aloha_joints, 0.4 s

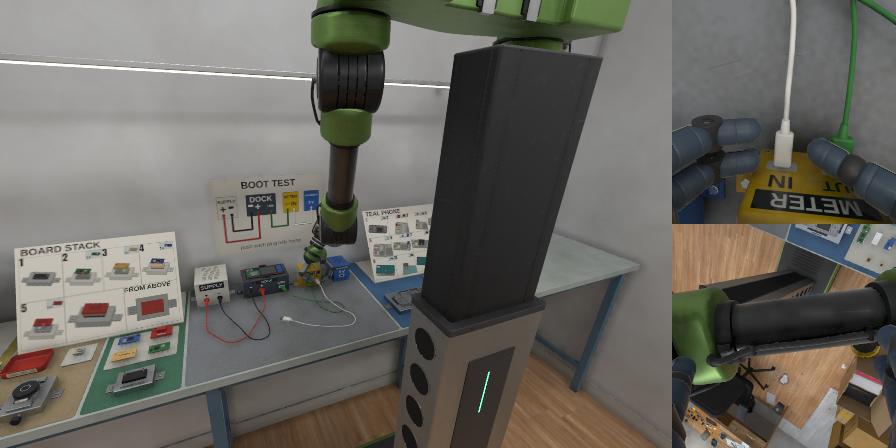R joints 62 56 129 -1 110 1, 170 -383 1563, -20 37 -91, 40 -82 -42, 126, tips 0 -75 146, 12 74 147, -12 74 147. L joints -17 16 61 -33 -94 -74, 496 138 882, -14 -6 -99, 2 100 -7, 29, tips 0 24 130, 12 -23 130, -12 -23 130. Torso joints 832. Base. Camera -509 480 1525, 87 -36 -35, -37 -93 2
[-0.301, 0.277, 1.063, -0.569, -1.644, -1.293, 0.23, 0.000, 0.024, 0.130, 0.012, -0.023, 0.130, -0.012, -0.023, 0.130, 1.085, 0.969, 2.258, -0.020, 1.926, 0.019, 1.00, 0.000, -0.075, 0.146, 0.012, 0.074, 0.147, -0.012, 0.074, 0.147, 0.832, 0.000, 0.000, 0.000]

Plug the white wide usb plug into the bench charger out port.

[-0.306, 0.230, 1.189, -0.572, -1.713, -1.331, 0.23, 0.000, 0.024, 0.130, 0.012, -0.023, 0.130, -0.012, -0.022, 0.130, 1.085, 0.969, 2.258, -0.020, 1.926, 0.019, 1.00, 0.000, -0.075, 0.146, 0.012, 0.074, 0.147, -0.012, 0.074, 0.147, 0.832, 0.000, 0.000, 0.000]
